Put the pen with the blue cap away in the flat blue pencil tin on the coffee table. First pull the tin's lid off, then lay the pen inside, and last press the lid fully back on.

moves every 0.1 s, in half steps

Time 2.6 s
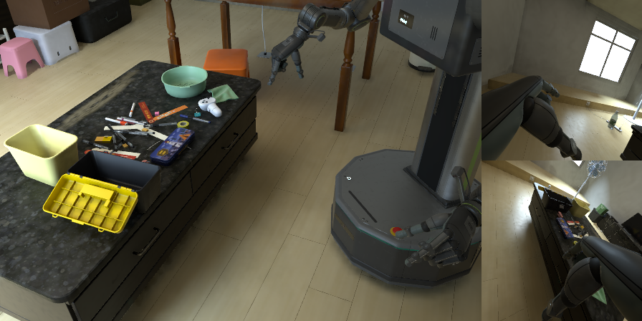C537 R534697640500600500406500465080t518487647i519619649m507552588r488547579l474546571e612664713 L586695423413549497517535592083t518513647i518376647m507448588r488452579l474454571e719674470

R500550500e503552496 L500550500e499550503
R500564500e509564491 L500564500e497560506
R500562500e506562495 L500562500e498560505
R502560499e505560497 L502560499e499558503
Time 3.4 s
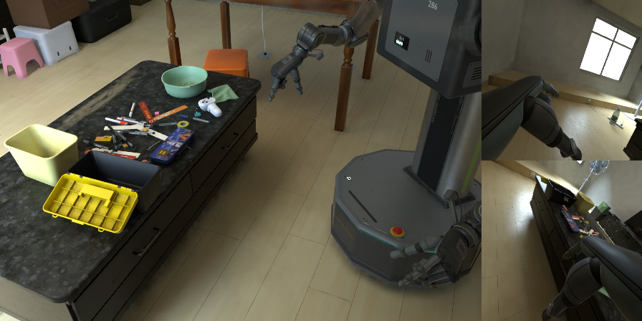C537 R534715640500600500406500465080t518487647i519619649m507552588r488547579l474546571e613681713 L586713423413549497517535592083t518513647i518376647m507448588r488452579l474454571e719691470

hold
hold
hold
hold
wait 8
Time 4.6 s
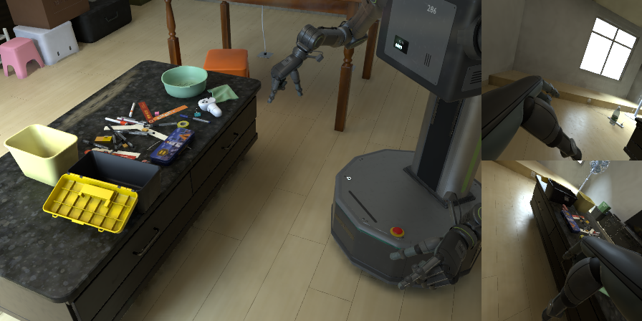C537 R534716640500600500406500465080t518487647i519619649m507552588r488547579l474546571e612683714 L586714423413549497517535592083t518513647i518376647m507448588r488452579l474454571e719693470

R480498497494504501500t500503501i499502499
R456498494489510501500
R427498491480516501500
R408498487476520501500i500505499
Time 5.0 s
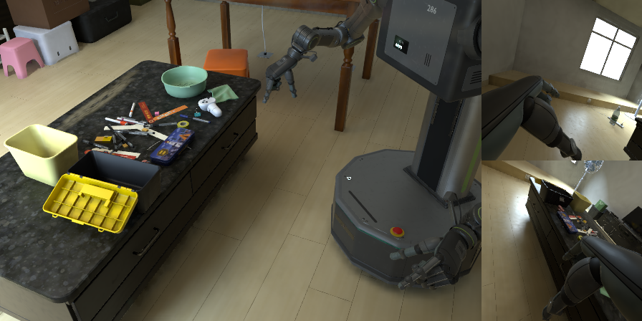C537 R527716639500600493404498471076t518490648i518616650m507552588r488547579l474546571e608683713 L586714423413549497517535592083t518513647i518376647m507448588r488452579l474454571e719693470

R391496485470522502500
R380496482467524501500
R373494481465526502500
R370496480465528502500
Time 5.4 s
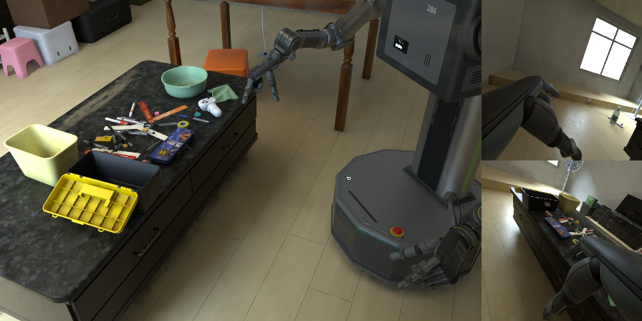C537 R508716635498597476401494484078t518490648i518621649m507552588r488547579l474546571e597684711 L586714423413549497517535592083t518513647i518376647m507448588r488452579l474454571e719693470

R368496481463530503500
R368496481463530503500
R368496481463528503500
R369496478464528505500
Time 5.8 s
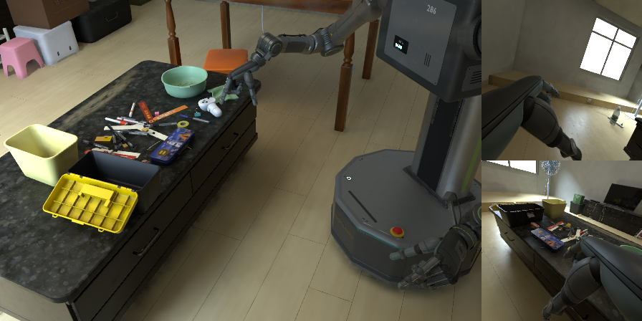C537 R486715631492590458400492501079t518490648i518622649m507552588r488547579l474546571e586687704 L586714423413549497517535592083t518513647i518376647m507448588r488452579l474454571e719693470

R369496478466528504500
R371498477466530504500
R372498479465530502500
R372500479465530502500
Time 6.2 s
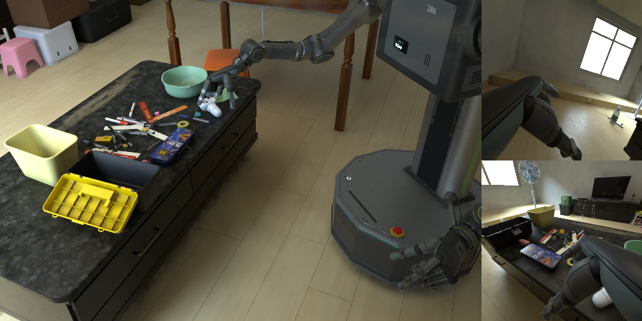C537 R465715627484581443402493518079t518490648i518622649m507552588r488547579l474546571e575690695 L586714423413549497517535592083t518513647i518376647m507448588r488452579l474454571e719693470

R373498478465530502500
R375500477466528504500
R387498478469526505500
R399500480472524503500
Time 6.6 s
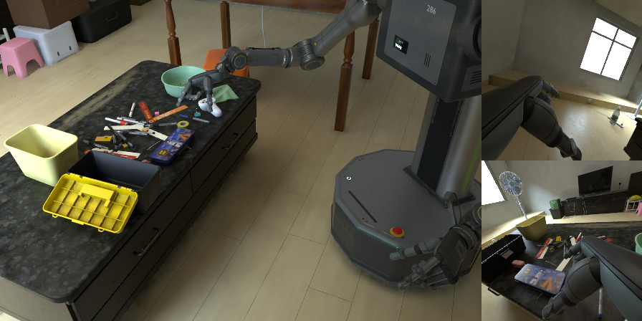C537 R444714623474569432406497533079t518490648i518622649m507552588r488547579l474546571e564692684 L586714423413549497517535592083t518513647i518376647m507448588r488452579l474454571e719693470

R420498485479520502500
R438500489483516502500
R462498493
hold
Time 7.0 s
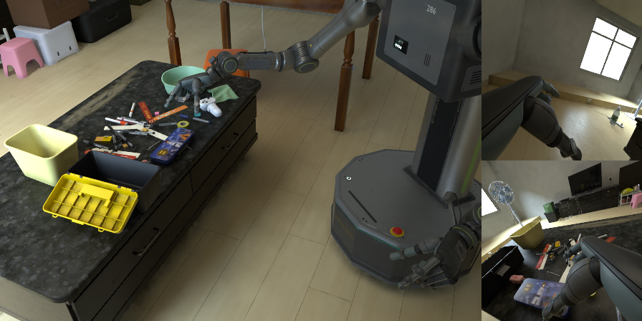C537 R434714621469562428408500540079t518490648i518622649m507552588r488547579l474546571e557691677 L586714423413549497517535592083t518513647i518376647m507448588r488452579l474454571e719693470

R495498498
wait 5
R503496501
hold
hold
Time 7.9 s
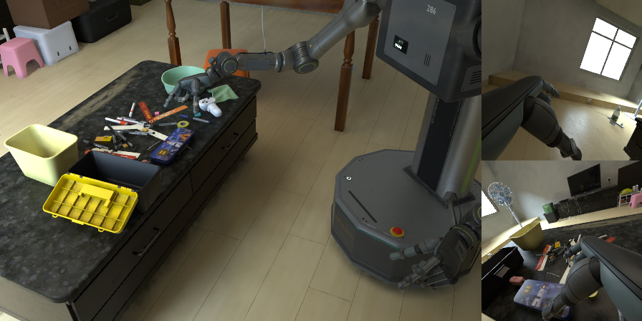C537 R434714621468562428409500541079t518490648i518622649m507552588r488547579l474546571e557692676 L586714423413549497517535592083t518513647i518376647m507448588r488452579l474454571e719693470

hold
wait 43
R497506486505500497500t500501500i500499500
R491516471512500494500
R484528452519500490500
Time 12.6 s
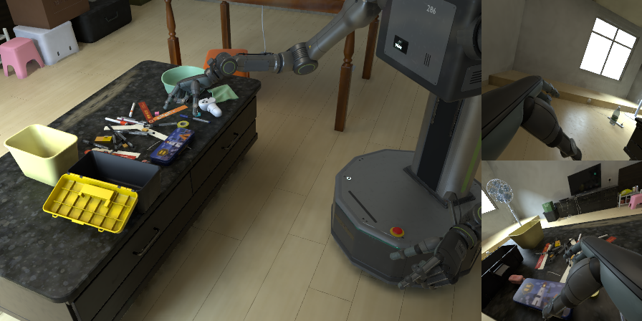C537 R433716619469565430409500541077t518491648i518620649m507552588r488547579l474546571e556692674 L586714423413549497517536592083t518513647i518376647m507448588r488452579l474454571e719693470

R480538440528500488500
R477546426533500485500
R475552418537500485500
R474552416539500484500
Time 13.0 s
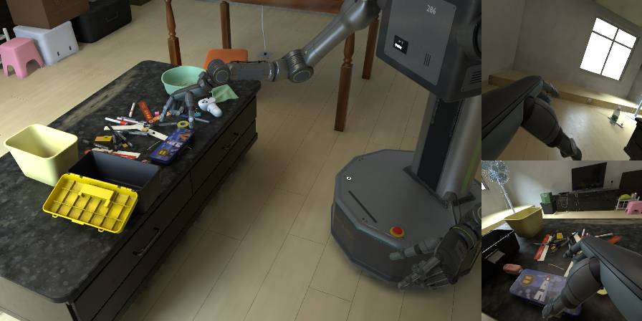C537 R430724608475578443408500540077t518491648i518620649m507552588r488547579l474546571e549693659 L586714423413549497517535592083t518513647i518376647m507448588r488452579l474454571e719693470

R476552420537500485500
R479552434531500486500
R486552451524502490500
R491550471
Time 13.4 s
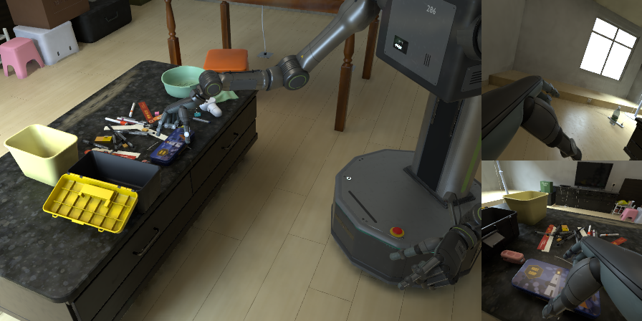C537 R426733598481588457409500540077t518491648i518620649m507552588r488547579l474546571e542692642 L586714423413549497517535592083t518513647i518376647m507448588r488452579l474454571e719693470

R497544486
R500530496
hold
R501504502500500500500
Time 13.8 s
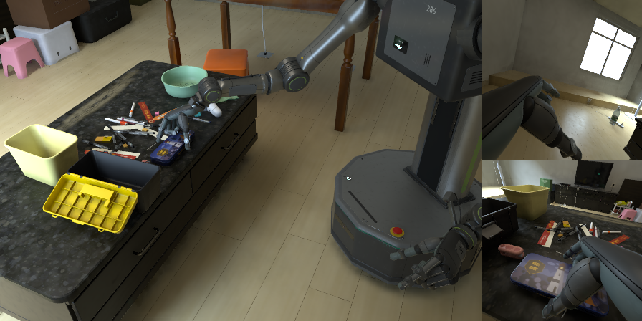C537 R426738597481589458409500541077t518491648i518620649m507552588r488547579l474546571e542692638 L586714423413549497517535592083t518513647i518376647m507448588r488452579l474454571e719693470

hold
hold
hold
R502498499
hold
hold
hold
R501498502
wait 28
Rt500501500i500499500
Rt500505500i500494500
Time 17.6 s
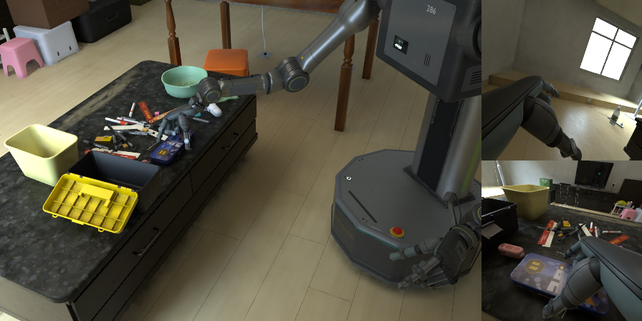C537 R426738597482589458409500541076t518492648i518620649m507552588r488547579l474546571e542692638 L586714423413549497517535592083t518513647i518376647m507448588r488452579l474454571e719693470

Rt500508500i500491500
Rt500510500i500489500
Rt500510500i500490500
Rt500511500i500489500
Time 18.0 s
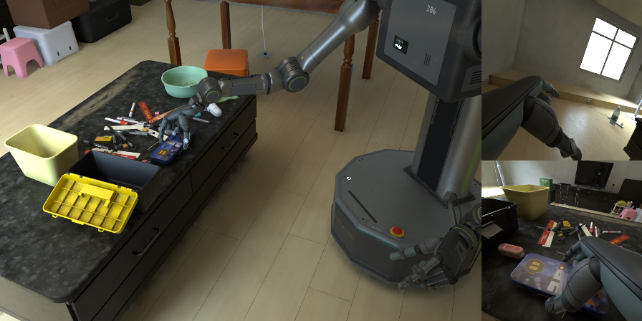C537 R426738597482589458409500541057t518504648i518606649m507552588r488547579l474546571e542692638 L586714423413549497517535592083t518513647i518376647m507448588r488452579l474454571e719693470

Rt500511500i500489500
Rt500501500i500498500
Rt500512500i501487500m500500498r500501498l501500498
Rt501524499i502475499m500500496r500500496l501500497
Rt501533497i502467496
Rm500500496r500500496l501501497
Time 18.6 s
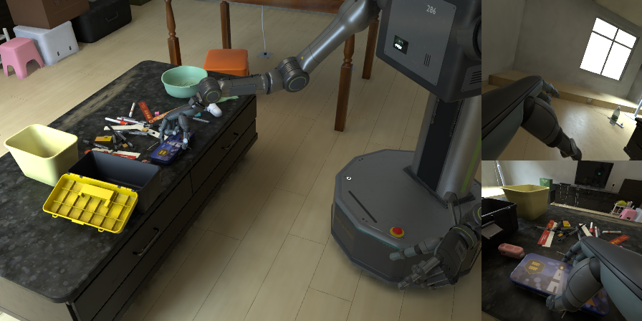C537 R426738597481589458409500541052t518506648i518602649m507552586r488548576l475546569e542692638 L586714423413549497517535592083t518513647i518376647m507448588r488452579l474454571e719693470

Rt502535496i503467495m500500496r500500496l501501497
Rl501501497
Rm500500496r500501497l500500497
Rt502534496m500500496r500501497l500500497
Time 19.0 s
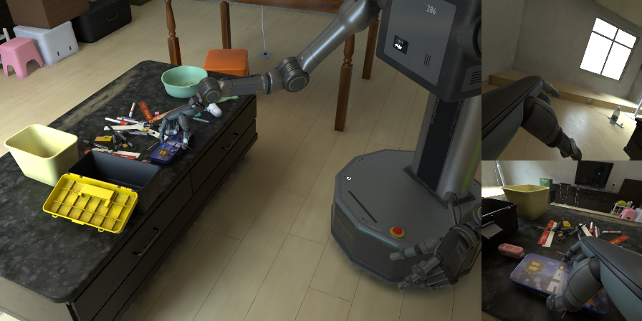C537 R426738597482589458409500541052t518507648i519602649m507552581r488548572l475548565e542692638 L586714423413549497517535592083t518513647i518376647m507448588r488452579l474454571e719693470

hold
Ri502467495m500500497r500501497l500501498
hold
Rm500501498r500501498l500501498
hold
R500492500m500502498r499502498l500501499 L496496505501502502500t500497501i500502501
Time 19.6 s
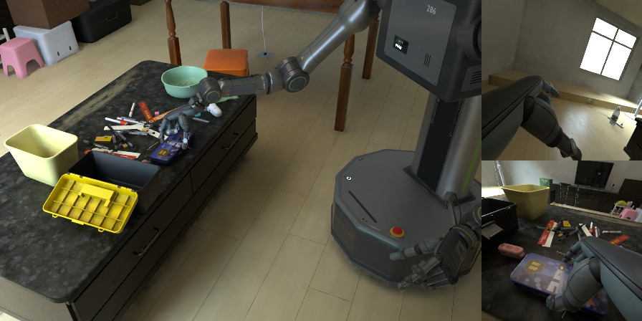C537 R426738597482589458409500541052t518507648i518602649m507553576r489549568l474549561e542692638 L586714423413549497517535592083t518513647i518376647m507448588r488452579l474454571e719693470

R502472499500498500500 L481492515505506504500
R503446496500496500500 L461486529510510506500
R504418491500490500500 L442482544514516509500
R509400482500484500500 L426476557517520511500
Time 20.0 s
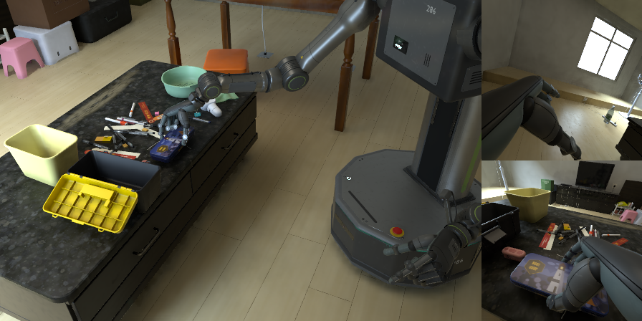C537 R427732596482589458408500539053t518507648i518602649m507554574r488551567l474549560e541691640 L581713427411546503520532593079t518510648i518378648m507448588r488452579l474454571e716696470

R516388467500478500500 L411474567521526514500
R524384451500474500500 L403470573524528515500
R532386436500472500500 L398470576525530514500
R538390426500472500500 L396468577526530516500
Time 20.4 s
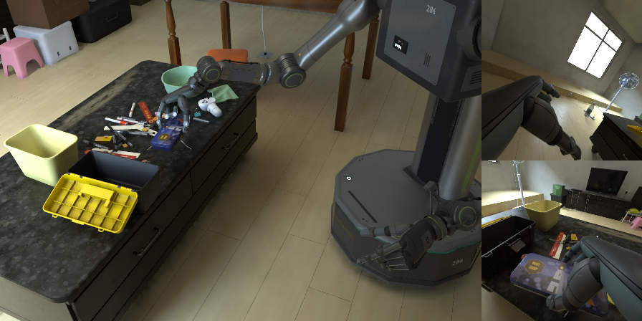C537 R430715590487589457404500528053t518507648i518602649m507554574r488551567l474549560e539689641 L566709438410538521531523592079t518510648i518378648m507448588r488452579l474454571e704703473

R542394420499472498500 L394470578524532517500
R542396417499472498500 L394470578524532517500
R543398414499472498500 L394468578524532517500
R543396414500472500500 L394468578525530514500
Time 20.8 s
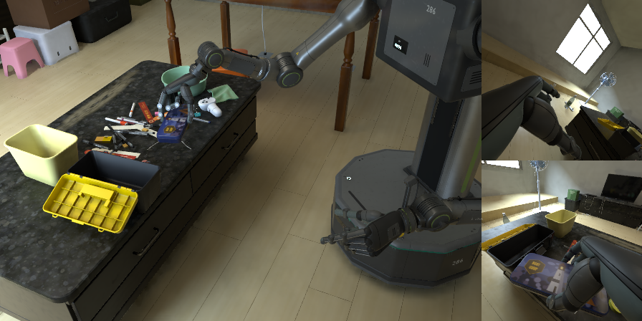C537 R436699577494589455401500513053t518507648i518602649m507554574r488551567l474549560e535686636 L549704452412525540544514589079t518510648i518378648m507448588r488452579l474454571e688710476

R543398414499472498500 L393468581525530514500
R543396414499472498500 L393470581525530514500
R543398414499472498500 L391472582524532517500
R544400412500474500500 L391472582524532517500
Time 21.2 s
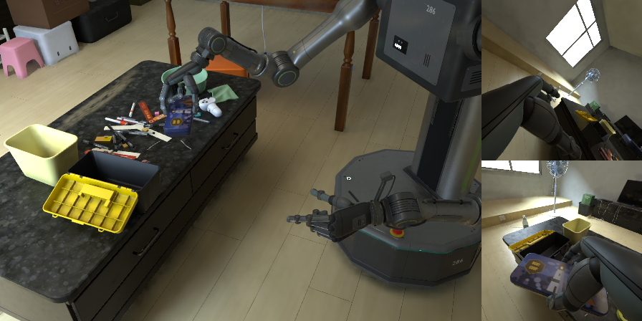C537 R443685565500589455400500500053t518507648i518602649m507554574r488551567l474549560e530681629 L534699464417513554555507583079t518510648i518378648m507448588r488452579l474454571e670715481

R545404409500474500500 L391472582524530517500
R548414403500474500500 L391470582524530515500
R552426396499474498500 L391472582525530514500
R556442392499474498500 L391472582525530514500
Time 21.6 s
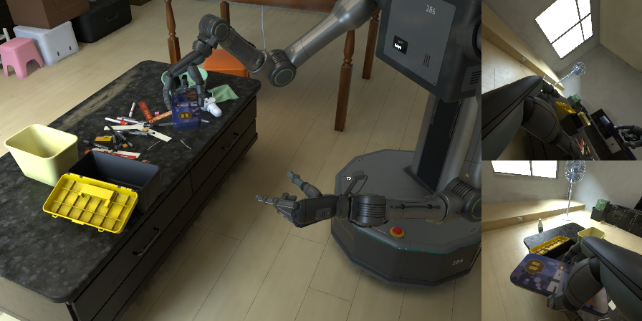C537 R451669548507589456401500484053t518507648i518602649m507554574r488551567l474549560e526674617 L514694479428495570570501572079t518510648i518378648m507448588r488452579l474454571e650716486

R558458386499476498500 L390472582526530516500
R559472388500478500500 L390472582524530517500
R555480394500480500500 L390472582524530515500
R549486409500482500500 L390472582524530515500
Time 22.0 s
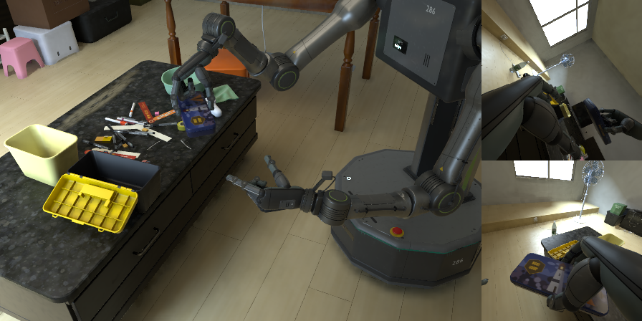C537 R460664530513589457404500472053t518507648i518602649m507554574r488551567l474549560e528672603 L497689492442478579581499559079t518510648i518378648m507448588r488452579l474454571e629713490

R539490428498486501500 L388472583524528515500
R530492446498490501500 L389472585524528515500
R517494468 L394472582523528513500
L401472579522526511500
